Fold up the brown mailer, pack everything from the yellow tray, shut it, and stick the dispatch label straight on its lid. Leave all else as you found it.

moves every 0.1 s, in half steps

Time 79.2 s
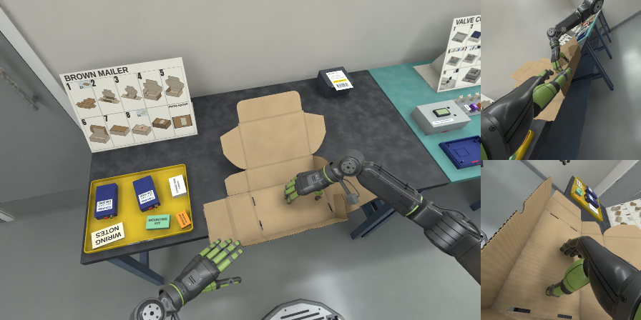C557 R548705343498600501400498492084t515497624i521596625m504595626r488597622l472597606e627663299 L478693282530591530436542436035t568405578i527359599m504351607r483362605l463382591e443642182

Rm498506501 Lt497497498i500501502m500502502
Lt496505508i501512511m500534519r501519513l499503502
Rm498506500 Lt488512515i502518516m501589510r504570515l504536517
Rm498507500 Lt478516516i502524516m501601464r507598479l513574502
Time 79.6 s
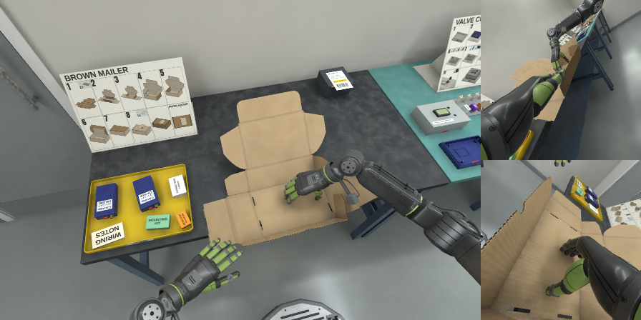C557 R548705343498600501400498492084t515497624i521596625m504595626r488597622l472597606e627663299 L478693282530591530436542436008t558406585i528371611m505395626r484389619l462391597e443642182

Lt475516509i501517509m501565441r506575445l516574466
Lt483509503m500520456r503530448l506543452
Rm498507501 Lt492504501i500502500m500502485l505509468
Lt499502501m500500493r500500493l503499490
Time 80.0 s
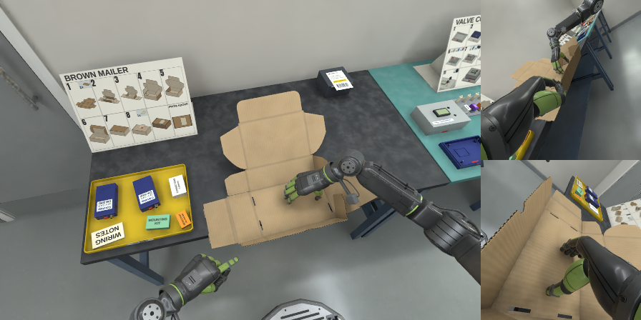C557 R548705343498600501400498492084t515497624i521596625m504596625r488597622l472597606e627663299 L478693282530591530436542436000t533420594i528392623m505461569r490464564l477464559e443642182

Rm498508501 L502500502t500502501r500499495l502499496
R504516499 L507528505500500498500t500501500l501498497
R504518499 L513564508501500496500
L529572516i501496498
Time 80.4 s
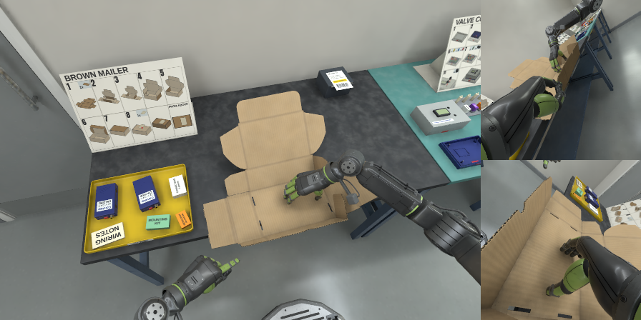C557 R548705343498600501400498492085t515497624i521596625m504597625r488597622l472597606e627663299 L479700283531590530436543436000t533422595i528393624m505460564r490463559l478462555e445647184

R504520499 L542558523502500500500
L544532531
L537508539500502500500
L515490544500506500500
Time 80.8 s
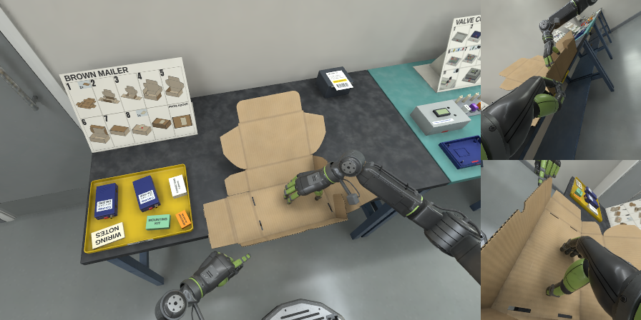C557 R548705343498600501400498492085t515497624i521596625m504597625r488597622l472597606e627663299 L487708289532590530436544437000t533422595i528394624m505460564r490463559l478462555e447656190

L494480550500510500500e492510552
L486476553498514502500
L489476557497516505500
L498480559495520507500i500497498
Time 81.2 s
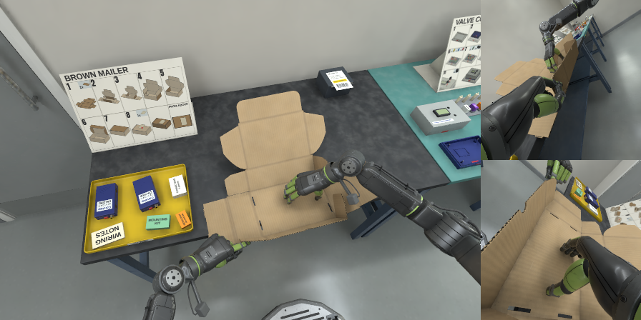C557 R548705343498600501400498492085t515497624i521596625m504597625r488597622l472597606e627663299 L486704300533591526429542443000t533422595i529394624m505460564r490463559l478462555e446658203

L502482561495522509500i500496497
L510488559495522507500i500495497
L518494558495524507500i500494496
L526500557497526505500i500493495
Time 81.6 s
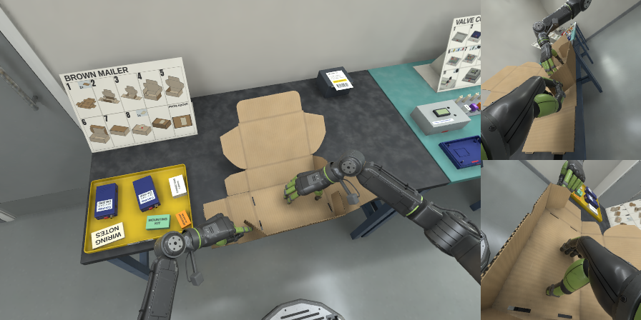C557 R548705343497600501400498492085t515497624i521596625m504597625r488597622l472597606e627663299 L488701312532593517418536455000t533422595i529393624m505460564r490463559l478462555e449662222

L531504552499526504500
L540506544500526502500i500495495
L547506537500528502500i499498497
L551506528500526502500i500498497
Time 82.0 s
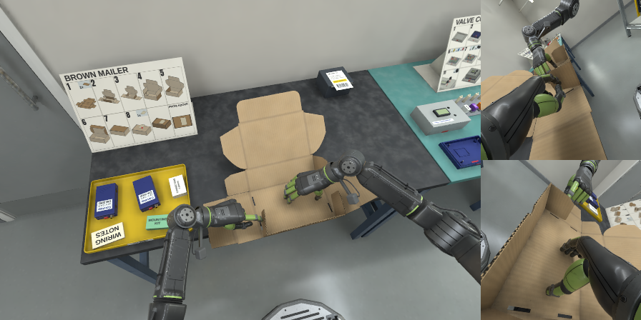C557 R548705343497600501400497492085t515497624i521596625m504597625r488597622l472597606e627663299 L496703321533594510410535473000t533422595i529390619m505460564r490463559l478462555e456664239

Rt499500500 L553506516500524500500i500498499
L555510499500520500500
L553512487500516500500
L536508486500510500500i500499501
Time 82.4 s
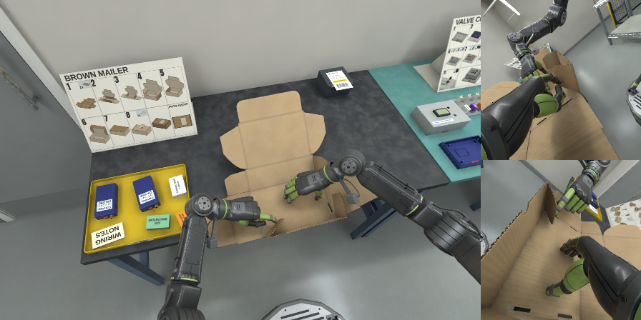C557 R548705343497600501400497492085t515497625i521596625m504597625r488597622l472597606e627663299 L507705322534594504407535487000t533422595i528389618m505460564r490463559l478462555e462666247

hold
L502500500i500500501
Li501500501
hold
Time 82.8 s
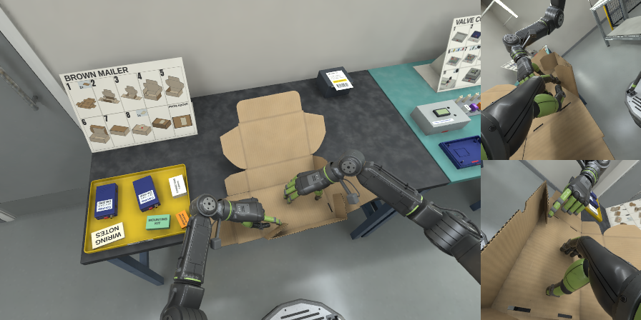C557 R548705343497600501400498492085t515497625i521596625m504597625r488597622l472597606e627663299 L509705321534594504407535489000t533422595i529388619m505460564r490463559l478462555e463666247

Li501501501
Li500501501
Rm497506501 Li500501501
Rt499500499 Li500502502
hold
Rm497505501
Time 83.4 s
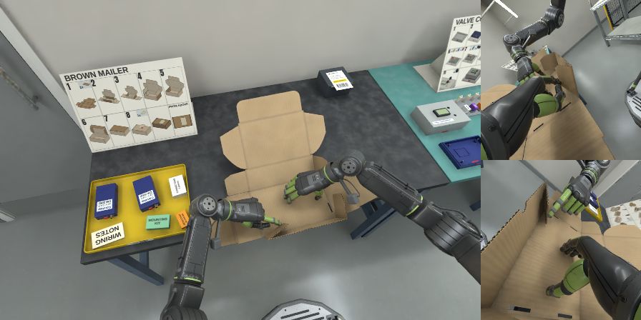C557 R548705343497600501400497491085t515497624i521596625m504597625r488597622l472597606e627663299 L509705321535594504407535488000t533422595i529389621m505460564r490463559l478462555e463666247

L498502500
Rt500500501
Li501500500
Rt501500501 L500498500
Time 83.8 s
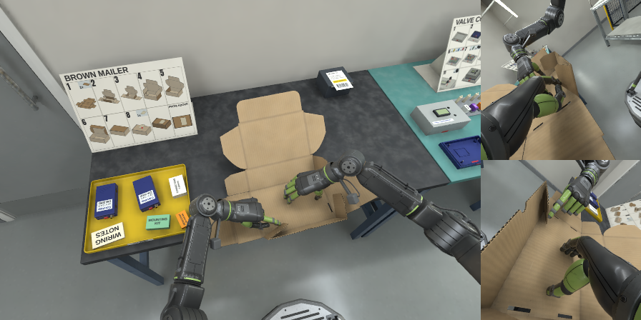C557 R548705343497600501400497491085t514497624i521596625m504597625r488597622l472597606e627663299 L509706322535594504407535488000t533422595i529390622m505460564r490463559l478462555e463666247

hold
Li501499500
hold
L488490498500496500500i500501500
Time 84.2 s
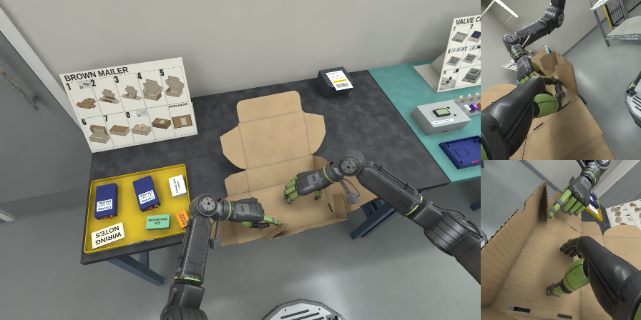C557 R548705343498600501400498491085t515497625i521596625m504597625r488597622l472597606e627663299 L508706322534594504407535488000t533422595i529390622m505460564r490463559l478462555e463666247

L455468497500486500500i500502500
Rt501499499 L428456492500476500500e450476457
Rm498505501 L418464479500468500500i500499499
L422468470500464500500
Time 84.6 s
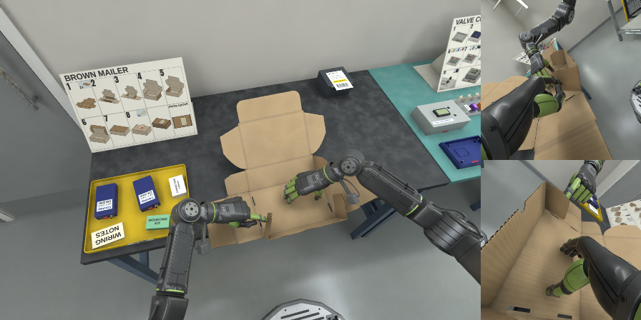C557 R548705343498600501400498491085t515497624i521596625m504597625r488597622l472597606e627663299 L495699320533594509410535473000t533422595i529391622m505460564r490463559l478462555e454662238

L434452470500468500500
L438442482502474498500
Rt500501500 L425452502503476495500
L416470520503476493500
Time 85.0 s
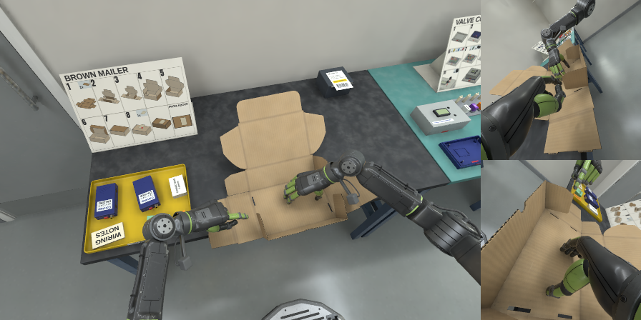C557 R548705343497600501400497491085t515496624i521596625m504597625r488597622l472597606e627663299 L480688316532593518418537455000t533422595i529390621m505460564r490463559l478462555e446657226

L420486533503478493500
R504520497t499500501m498505502 L435506547501478496500
L458532564500478500500
L474552575497480505500
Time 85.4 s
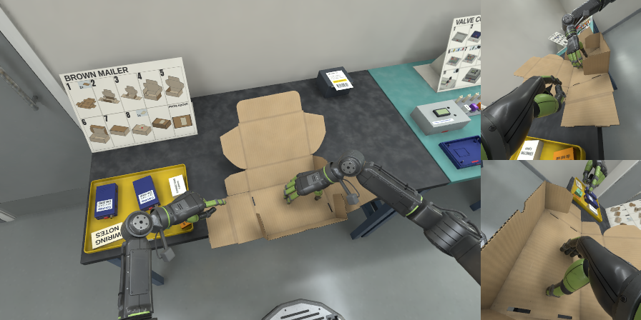C557 R548705343497600501400497492085t515496625i521596625m504596625r488597622l472597606e627663299 L466690326532592524428540443000t533422595i529390621m505460564r490463559l478462555e448657231

L482560578497482507500
Rm498507501 L483560580497480507500
L481560580497480507500
Rt500500499 L490558573499484504500
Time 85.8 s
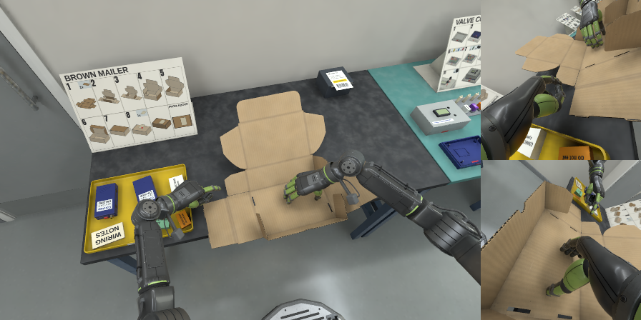C557 R548705343497600501400497492085t515497625i521596625m504596625r488597622l472597606e627663299 L461702343526593525436536432000t533422595i529390621m505460564r490463559l478462555e456659248

L512558551502496500500
Rm498507501 L535548529504506499500
R504520497 L549522512504508501500
R504518497 L546494496502508502500
